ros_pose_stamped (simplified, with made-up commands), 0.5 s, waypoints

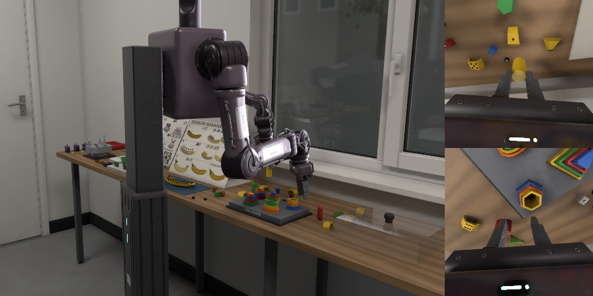R 465 -81 86, 16 -4 -99, 26 96 1, 41. L 537 276 110, 18 1 -98, -7 100 0, 25. Base. Camera -483 -1344 556, 43 88 -19, 90 -44 1
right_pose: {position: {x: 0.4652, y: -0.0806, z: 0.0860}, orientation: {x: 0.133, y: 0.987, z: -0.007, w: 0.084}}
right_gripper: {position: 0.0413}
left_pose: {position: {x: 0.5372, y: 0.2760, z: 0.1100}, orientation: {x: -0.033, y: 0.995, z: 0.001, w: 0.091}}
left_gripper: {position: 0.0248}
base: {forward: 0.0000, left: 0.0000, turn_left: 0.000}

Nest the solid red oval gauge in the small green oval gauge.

right_pose: {position: {x: 0.5008, y: -0.1333, z: 0.0775}, orientation: {x: 0.184, y: 0.979, z: -0.014, w: 0.086}}
right_gripper: {position: 0.0603}
left_pose: {position: {x: 0.4567, y: 0.1855, z: 0.1223}, orientation: {x: 0.068, y: 0.994, z: -0.006, w: 0.086}}
left_gripper: {position: 0.0000}
base: {forward: 0.0000, left: 0.0001, turn_left: 0.000}
